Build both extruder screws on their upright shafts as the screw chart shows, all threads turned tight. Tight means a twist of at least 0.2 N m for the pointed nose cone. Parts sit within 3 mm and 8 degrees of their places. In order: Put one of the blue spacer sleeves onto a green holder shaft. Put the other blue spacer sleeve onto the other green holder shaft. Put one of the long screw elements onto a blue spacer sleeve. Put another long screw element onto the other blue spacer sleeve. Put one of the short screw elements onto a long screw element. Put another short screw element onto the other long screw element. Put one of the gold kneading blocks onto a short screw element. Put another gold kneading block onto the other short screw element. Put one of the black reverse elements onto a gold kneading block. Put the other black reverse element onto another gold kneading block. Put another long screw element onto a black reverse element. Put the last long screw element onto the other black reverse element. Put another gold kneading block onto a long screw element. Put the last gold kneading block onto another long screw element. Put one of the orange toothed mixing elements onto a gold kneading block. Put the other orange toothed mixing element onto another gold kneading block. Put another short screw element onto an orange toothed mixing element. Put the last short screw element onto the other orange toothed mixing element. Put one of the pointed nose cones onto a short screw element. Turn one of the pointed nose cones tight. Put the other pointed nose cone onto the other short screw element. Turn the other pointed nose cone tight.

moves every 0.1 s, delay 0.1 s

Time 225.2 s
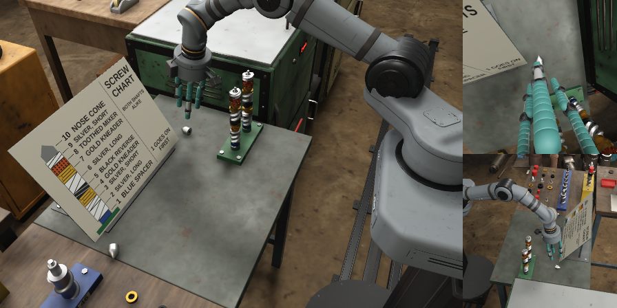C544 R468678487483598511495488599048e526578452

R488530506502483500500
R490529505501489501500
R494523504501495501500
R497512502
hold
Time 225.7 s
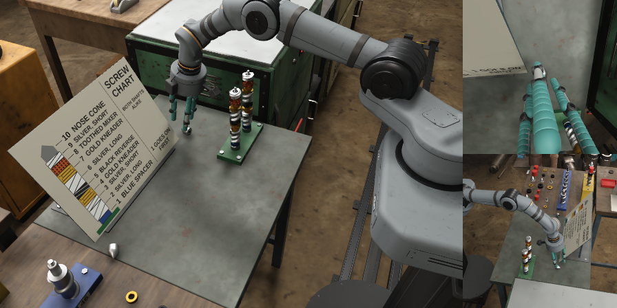C544 R463692489481598509475486596048e521593454

hold
R500500500500500500500
R500500500
hold
R500502501500503500500
R501503502499508501500
